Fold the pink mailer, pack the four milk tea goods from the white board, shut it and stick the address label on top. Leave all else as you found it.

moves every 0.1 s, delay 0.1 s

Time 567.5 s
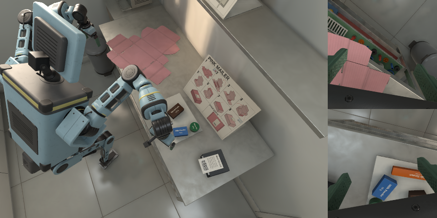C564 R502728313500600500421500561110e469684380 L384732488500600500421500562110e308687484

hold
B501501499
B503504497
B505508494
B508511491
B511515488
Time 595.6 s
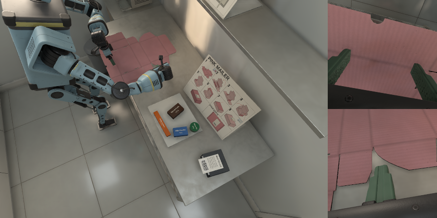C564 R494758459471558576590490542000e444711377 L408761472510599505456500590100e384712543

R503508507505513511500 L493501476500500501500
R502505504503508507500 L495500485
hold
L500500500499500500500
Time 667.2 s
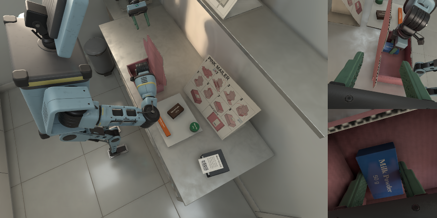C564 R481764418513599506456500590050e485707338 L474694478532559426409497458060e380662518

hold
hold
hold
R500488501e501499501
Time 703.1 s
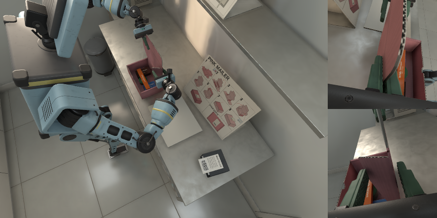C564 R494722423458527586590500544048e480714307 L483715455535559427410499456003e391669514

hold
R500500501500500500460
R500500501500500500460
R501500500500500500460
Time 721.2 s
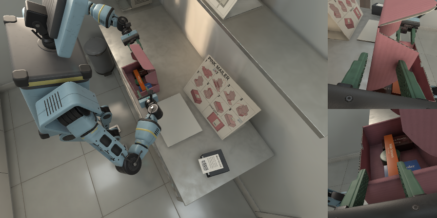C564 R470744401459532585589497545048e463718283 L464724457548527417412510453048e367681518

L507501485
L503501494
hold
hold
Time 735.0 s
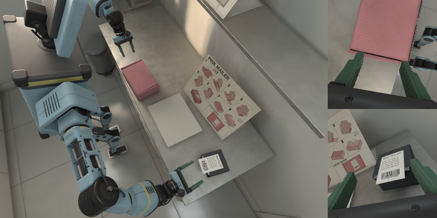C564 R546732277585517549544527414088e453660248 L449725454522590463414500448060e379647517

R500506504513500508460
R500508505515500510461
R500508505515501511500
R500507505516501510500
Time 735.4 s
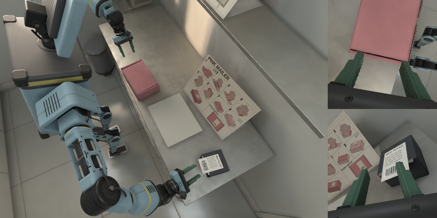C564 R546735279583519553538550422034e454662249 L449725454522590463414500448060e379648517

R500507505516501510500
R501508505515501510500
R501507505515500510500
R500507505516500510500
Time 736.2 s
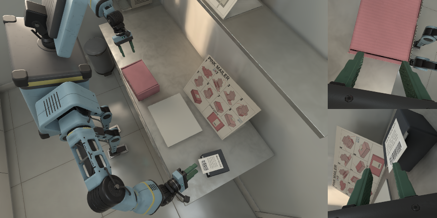C564 R546742284578517560515589456034e457670251 L449725454522590463414500448060e379648517

R502507502515501511500
R502507502516500511500
R503507502516501510500
R504508502515501510500
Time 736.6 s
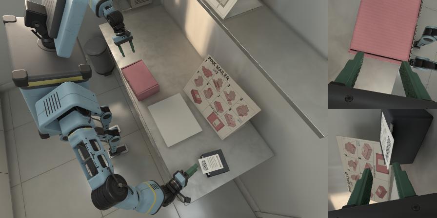C564 R547744284576515563501597475034e458674252 L449725454522590463414500448060e379648517

R504508501514501509500
R507506502512501507500
R510504503508500505500
R514501503
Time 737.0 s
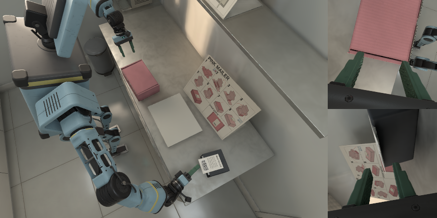C564 R550748285575512565488599496034e460681255 L449725454522590463414500448060e379648517

R515500503501500501500
R509500502
hold
hold
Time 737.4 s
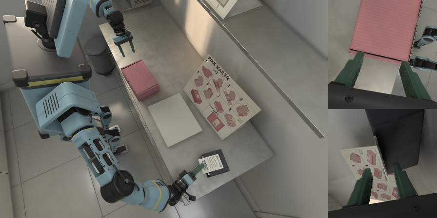C564 R554747286575512565487599496034e461683257 L449725454522590463414500448060e379648517

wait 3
R499500500
hold
hold
R500500500500500500466
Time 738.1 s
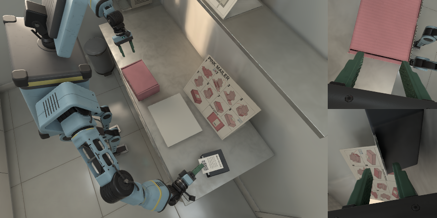C564 R554748286575512565487599496034e461683256 L449725454522590463414500448060e379648517

hold
hold
hold
hold
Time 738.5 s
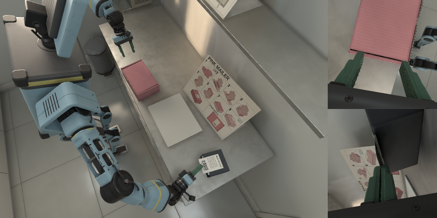C564 R554747286575512565487599496000e461683256 L449725454522590463414500448060e379648517

hold
R497493499
R494485498
R490475497
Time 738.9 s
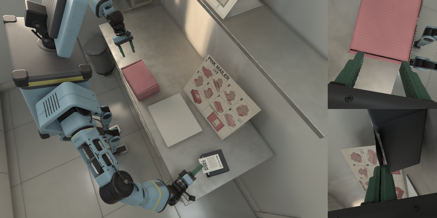C564 R553744286575512565487599496000e460679255 L449725454522590463414500448060e379648517

R488469500 L499500500
R483472512
R477479525500498500500
R473489535
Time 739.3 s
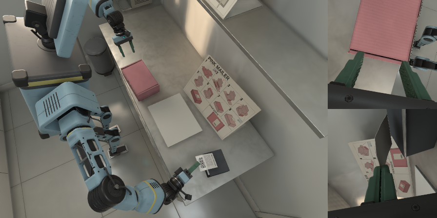C564 R545733291575513565487599496000e456666250 L449725454522590463414500448060e379648517

R471496541500497500500
R471500543
R471500543500497500500
R471501543500497501500
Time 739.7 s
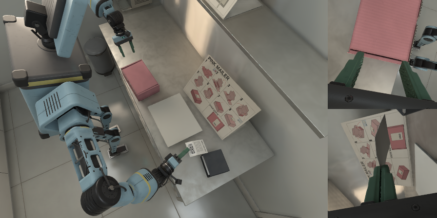C564 R532732309572513568487599496000e454661249 L449725454522590463414500448060e379648517

R471501543500497501500
R471501544500497500500
R471501544500497500500
R471500543500497500500
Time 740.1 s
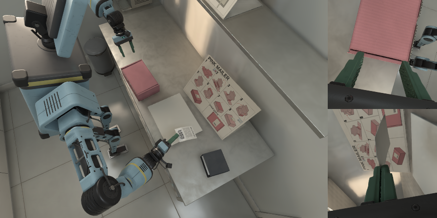C564 R520732328570513570486599495000e455663249 L449725454522590463414500448060e379648517

R470500543500497500500
R470500543
R471500544500497500500
R472500544500497500500e510525509
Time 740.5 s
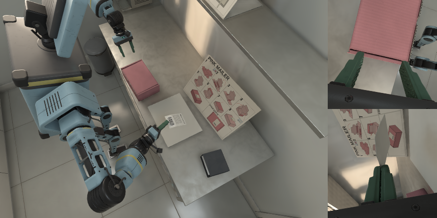C564 R507731347567513573487599495000e457672251 L449725454522590463414500448060e379648517

R473501544500497500500
R475500546500497500500
R475500546
R477500547499498500500
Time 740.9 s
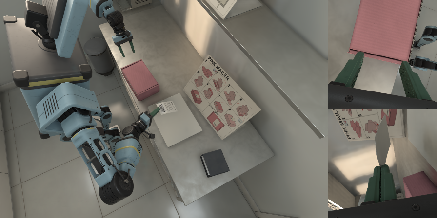C564 R495731367565513575487599494000e462686258 L449725454522590463414500448060e379648517

R479501547499497500500
R480500548500497500500
R479500548500497500500
R477500546e518529543
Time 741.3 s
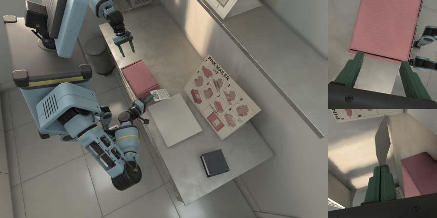C564 R487731385562513577487599493000e466699268 L449725454522591463414500448060e379648517

R474500544500498501500e530516553
R471499543500497501500e534508561
R468500540e529506564
R464500537500498500500e521506567
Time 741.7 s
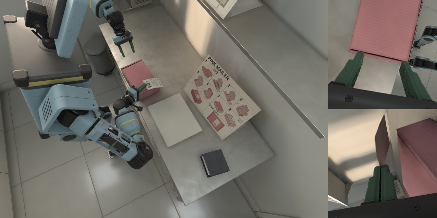C564 R475731405559514579486599493000e477708290 L449725454522591463414500448060e379648517

R462500536500498500500e513506567
R462500535500498500500e505507566
R464499533500498500500e499505560
R477500520e497503536
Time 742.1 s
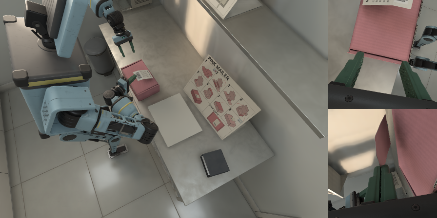C564 R457731422556513581487599493000e483712326 L449725454522591463414500448060e379648517

Re499501512
hold
hold
R500499501
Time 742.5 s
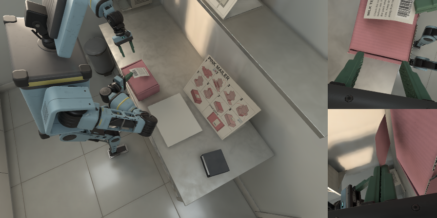C564 R455731423556514581487599492000e483712329 L449725453522590463414500448060e379648517

hold
R500505501 L508503495500500500460
R501514501 L521509486500501500460
R501518501500499501500 L531513479500501500460
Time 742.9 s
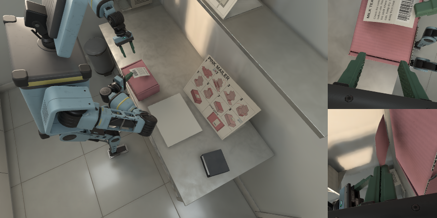C564 R455733424556514581487599492000e482713329 L453727451522590463414500449040e385648515

R500515500 L534514477500500500460e545503483
R498512499 L532514475e543502481
R497511499 L528515473
R497511499 L524515471
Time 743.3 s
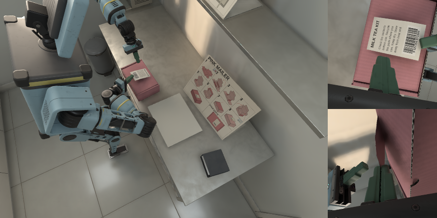C564 R454739424556514582486599492000e481715328 L465733442521591463414500449000e400649509

R498512498 L521516469
R498509498 L516518475
L507520488
L501519498
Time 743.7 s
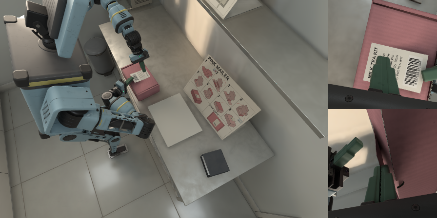C564 R454743423555514582486599492000e479717328 L473741430521591464414500449000e415655500

L500515501e504506497
L500512500
L500509500
L499507501
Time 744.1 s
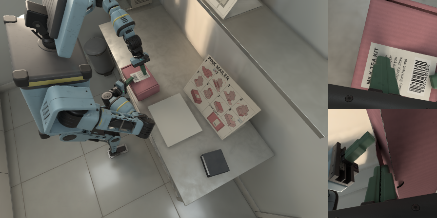C564 R454743423556514582486599492000e479717328 L473747430522591463414500449000e417657499

L500505501
hold
hold
R500497500500500500530
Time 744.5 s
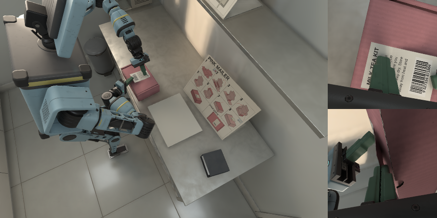C564 R454743423556514582486599492000e479717328 L473747430522590463414500449000e416658499

R500493500
R500492500
R498494499499500500500
R491498495
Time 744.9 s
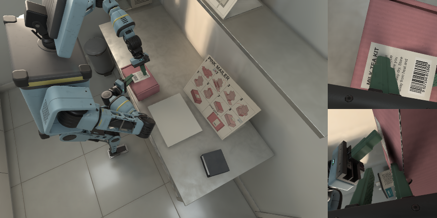C564 R454740423556514582487599492029e480716328 L473747430522590463414500449000e416658499

R484498491
R477497486e491509502
R474494485e491507506
R483495490e495504506
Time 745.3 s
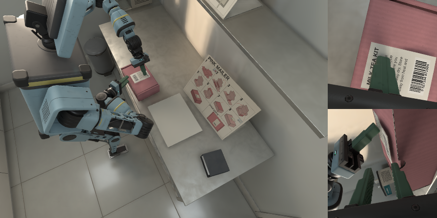C564 R444738418556515582486599492030e477719329 L473747430522590463414500449000e416658499

hold
hold
R501500501
hold
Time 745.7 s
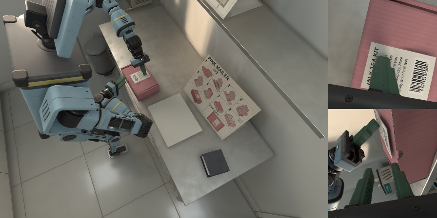C564 R443738417556515582486599492030e476720330 L473747430522590463414500449000e416658499

hold
R506500495 L500496500
R512500490 L498489499
R514500488 L490486494
R514500488 L481491489
